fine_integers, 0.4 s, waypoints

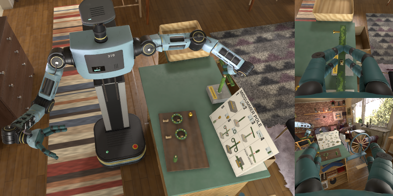R 514 -237 426, 33 94 -7, 93 -34 -11, 112, tips 19 -66 131, 19 66 131, -19 66 131, -19 -66 131. L 136 752 267, -69 0 -72, 0 100 0, 0, tips 19 6 130, 19 -8 130, -19 -21 131, -19 10 131. Base. Camera 1091 53 1444, -58 11 -81, 21 98 -1
51446,-23657,42617,-15541,-9765,-13359,11170,1857,-6585,13116,1857,6570,13121,-1857,6570,13121,-1857,-6569,13122,13596,75156,26714,33,-23740,51,0,1858,571,13034,1857,-759,13038,-1857,-2064,13080,-1857,1009,13052,0,0,0

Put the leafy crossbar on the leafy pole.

51441,-23654,42622,-15542,-9764,-13356,11170,1857,-6583,13116,1857,6567,13123,-1857,6567,13123,-1857,-6567,13122,13507,75111,23957,199,-23810,64,0,1858,292,12942,1857,-360,12946,-1857,-1585,12961,-1857,550,12866,-1,6,-3
